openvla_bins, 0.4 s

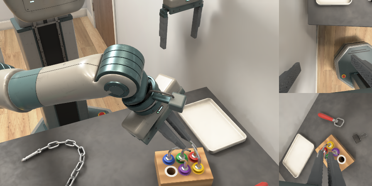R 97 107 632, 49 55 68, -59 78 -20, 11. L 141 -192 996, 1 76 65, -85 35 -40, 128. Camera 663, -1 -76 -65

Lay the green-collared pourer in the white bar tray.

141 142 145 128 128 128 21 128 128 128 128 128 128 255
